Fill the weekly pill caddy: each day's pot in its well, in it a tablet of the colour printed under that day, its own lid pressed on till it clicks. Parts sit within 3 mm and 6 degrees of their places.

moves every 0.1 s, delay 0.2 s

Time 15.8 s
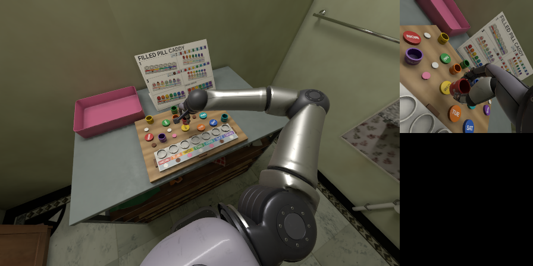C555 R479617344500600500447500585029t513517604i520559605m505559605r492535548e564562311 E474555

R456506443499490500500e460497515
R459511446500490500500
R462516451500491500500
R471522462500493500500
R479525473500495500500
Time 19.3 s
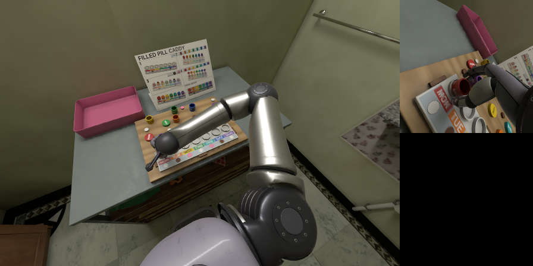C555 R456633313500600500432500573053t513506605i520572606m505572605r492534552e541565319 E474555

R499497499
R499492499e504500500
R500485501
R502478511
R504474525
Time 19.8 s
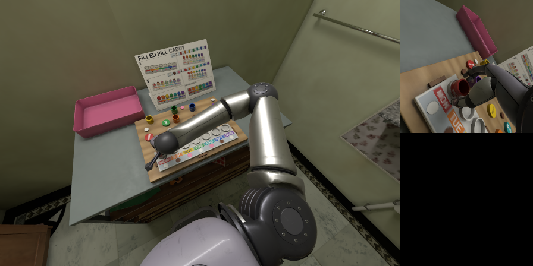C555 R456631314500600500432500573054t513506605i520572605m505572605r492534555e541565319 E474555

R508475542500501500500
R510478556
R512483565
R513488570500501500500e517501496
R514494572500502500500e511505498
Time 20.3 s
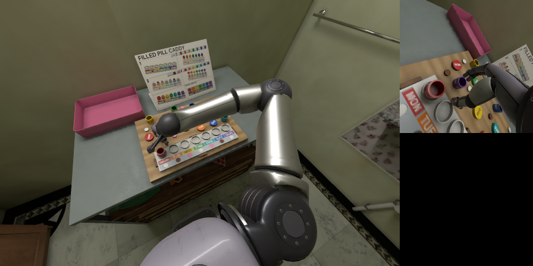C555 R459622329500600500433500574054t513506605i520572605m505572605r492534555e548560317 E474555

R514499572
R514505568501502500500
R512511562
R509517548501501500500
R506521535
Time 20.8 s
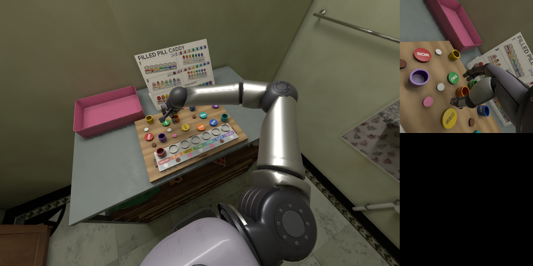C555 R464622357500600499434501575054t513506605i520572605m505572605r492534555e550563317 E474555

R504521520
R502516509
R501510502
hold
hold
